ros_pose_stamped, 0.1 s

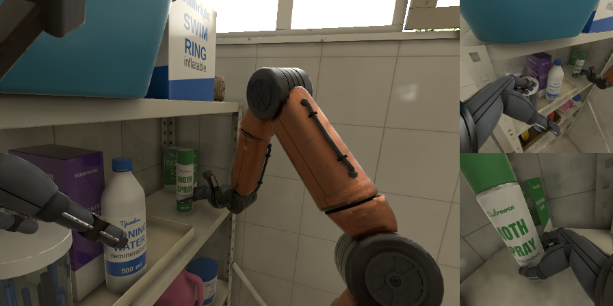R 505 -449 42, 90 22 -38, 23 -97 -2, 46, tips 13 9 105, 18 66 106, 3 68 105, -11 67 102. L 316 65 252, -16 -73 -66, -98 20 1, 81, tips 13 10 103, 18 -89 104, 3 -89 105, -11 -90 102. Camera 142 196 351, 32 -92 -21, -94 -34 5
right_pose: {position: {x: 0.5052, y: -0.4485, z: 0.0422}, orientation: {x: -0.827, y: -0.091, z: -0.551, w: 0.070}}
right_gripper: {position: 0.0456}
right_thumb: {thumb_x: 0.0126, thumb_y: 0.0087, thumb_z: 0.1046}
right_index: {index_x: 0.0180, index_y: 0.0663, index_z: 0.1057}
right_middle: {middle_x: 0.0034, middle_y: 0.0675, middle_z: 0.1053}
right_ring: {ring_x: -0.0107, ring_y: 0.0668, ring_z: 0.1020}
left_pose: {position: {x: 0.3161, y: 0.0651, z: 0.2522}, orientation: {x: 0.577, y: -0.706, z: 0.255, w: 0.321}}
left_gripper: {position: 0.0806}
left_thumb: {thumb_x: 0.0126, thumb_y: 0.0103, thumb_z: 0.1033}
left_index: {index_x: 0.0178, index_y: -0.0890, index_z: 0.1043}
left_middle: {middle_x: 0.0033, middle_y: -0.0895, middle_z: 0.1053}
left_ring: {ring_x: -0.0106, ring_y: -0.0901, ring_z: 0.1021}

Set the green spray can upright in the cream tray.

right_pose: {position: {x: 0.5056, y: -0.4487, z: 0.0578}, orientation: {x: -0.827, y: -0.091, z: -0.551, w: 0.070}}
right_gripper: {position: 0.0306}
right_thumb: {thumb_x: 0.0151, thumb_y: 0.0417, thumb_z: 0.0962}
right_index: {index_x: 0.0168, index_y: 0.0459, index_z: 0.1007}
right_middle: {middle_x: 0.0034, middle_y: 0.0551, middle_z: 0.1024}
right_ring: {ring_x: -0.0106, ring_y: 0.0630, ring_z: 0.1013}
left_pose: {position: {x: 0.3160, y: 0.0648, z: 0.2522}, orientation: {x: 0.577, y: -0.706, z: 0.255, w: 0.321}}
